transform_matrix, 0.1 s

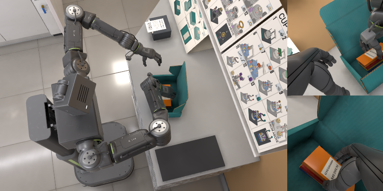R 492 104 49, 0 0 -100, 98 -20 0, 49, tips 13 9 104, 18 70 105, 3 70 105, -10 70 102, -23 67 92. L 451 264 132, 17 -32 -93, -93 27 -26, 67, tips 13 0 105, 17 -79 105, 4 -79 105, -11 -79 102, -23 -79 90. Base. Camera 256 -417 1534, 7 34 -94, 97 -23 -1
right matrix: 0.196 0.981 -0.001 0.492 0.981 -0.196 0.001 0.104 0.000 -0.001 -1.000 0.049; gripper: 0.049; thumb: 0.013 0.009 0.104; index: 0.018 0.070 0.105; middle: 0.003 0.070 0.105; ring: -0.010 0.070 0.102; little: -0.023 0.067 0.092
left matrix: -0.338 -0.926 0.168 0.451 -0.908 0.274 -0.316 0.264 0.247 -0.260 -0.934 0.132; gripper: 0.067; thumb: 0.013 0.000 0.105; index: 0.017 -0.079 0.105; middle: 0.004 -0.079 0.105; ring: -0.011 -0.079 0.102; little: -0.023 -0.079 0.090
base: 0.000 0.000 0.000

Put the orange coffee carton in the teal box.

right matrix: 0.195 0.981 0.000 0.492 0.981 -0.195 0.000 0.104 0.000 0.000 -1.000 0.049; gripper: 0.034; thumb: 0.013 0.017 0.104; index: 0.018 0.066 0.105; middle: 0.003 0.068 0.105; ring: -0.010 0.069 0.102
left ring: -0.011 -0.080 0.102; little: -0.023 -0.080 0.090
